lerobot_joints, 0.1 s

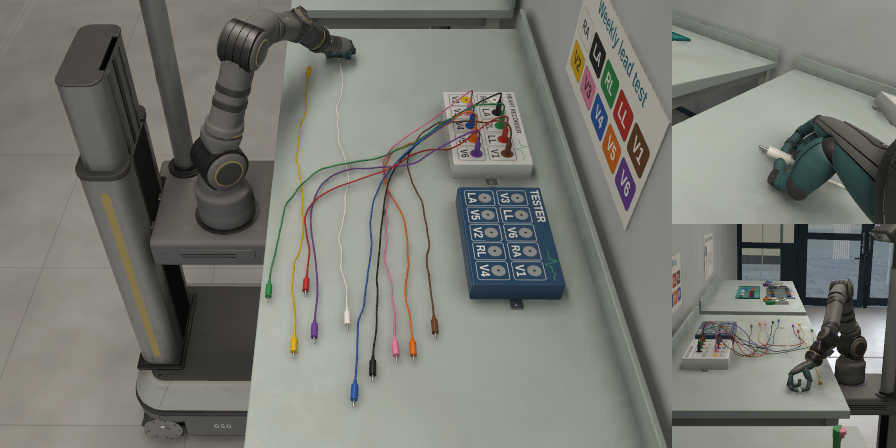R joints -30 15 39 107 -64 34 120, 319 449 848, -1 49 -87, 100 3 0, 1, tips 15 29 90, 16 49 91, 5 36 56. Torso joints 358. Base. Camera 332 -1189 1917, -1 69 -72, 100 1 -1
{"j1.pos": -30.4, "j2.pos": 15.1, "j3.pos": 39.1, "j4.pos": 107.3, "j5.pos": -63.9, "j6.pos": 34.5, "j7.pos": 120.3, "grip.pos": 2, "thumb_x.pos": 15.0, "thumb_y.pos": 28.6, "thumb_z.pos": 89.7, "index_x.pos": 15.5, "index_y.pos": 48.6, "index_z.pos": 91.0, "middle_x.pos": 5.5, "middle_y.pos": 36.5, "middle_z.pos": 56.5, "t1.pos": 358.0, "forward.pos": 0.0, "left.pos": 0.0, "turn_left.pos": 0.0}

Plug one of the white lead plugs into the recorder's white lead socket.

{"j1.pos": -28.6, "j2.pos": 13.1, "j3.pos": 40.8, "j4.pos": 105.4, "j5.pos": -58.3, "j6.pos": 36.0, "j7.pos": 114.0, "grip.pos": 1, "thumb_x.pos": 15.1, "thumb_y.pos": 35.2, "thumb_z.pos": 87.1, "index_x.pos": 16.6, "index_y.pos": 42.9, "index_z.pos": 88.0, "middle_x.pos": 5.5, "middle_y.pos": 36.4, "middle_z.pos": 54.8, "t1.pos": 358.0, "forward.pos": -0.1, "left.pos": 0.0, "turn_left.pos": 0.0}
